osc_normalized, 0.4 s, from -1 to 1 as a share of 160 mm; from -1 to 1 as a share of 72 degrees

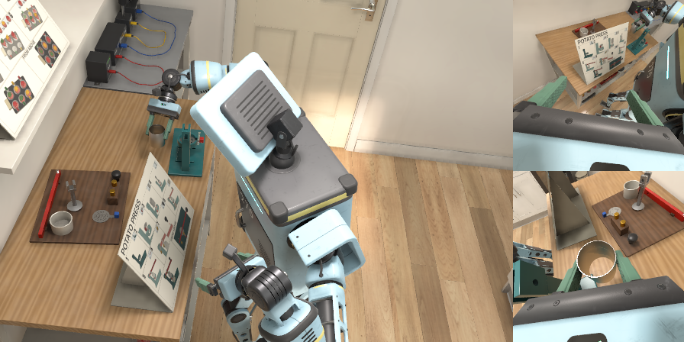R 226 -552 175, 48 62 -62, 79 -62 0, 57. L 308 254 444, 16 -76 -62, -97 -25 5, 110. Base. Camera 650 956 1533, -35 -63 -70, -91 40 10

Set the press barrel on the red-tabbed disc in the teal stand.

[-0.534, -0.114, -0.005, 0.000, 0.000, 0.000, 0.14, 0.000, 0.000, 0.000, 0.000, 0.000, 0.000, -1.00, 0.000, 0.000, 0.000]
